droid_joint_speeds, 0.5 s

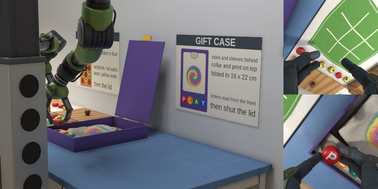R joints -61 15 61 40 -62 100, 259 237 79, 1 0 -100, 58 -81 0, 31, tips 0 -25 146, 12 24 147, -12 24 146. L joints 26 -13 105 -41 -84 -89, 342 433 156, 11 7 -99, -40 92 2, 43, tips 0 30 145, 12 -30 147, -12 -29 147. Torso joints 835. Base. Camera -824 -1128 454, 75 64 -16, 65 -76 0

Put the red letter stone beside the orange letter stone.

[0.00, 0.01, -0.02, 0.01, 0.01, 0.00, 0.87, 0.000, 0.000, 0.000, 0.000, 0.000, 0.000, 0.000, 0.000, 0.000, 0.00, 0.00, 0.00, 0.00, 0.00, 0.00, 0.66, 0.000, 0.000, 0.000, 0.000, 0.000, 0.000, 0.000, 0.000, 0.000, 0.000, 0.000, 0.000, 0.000]
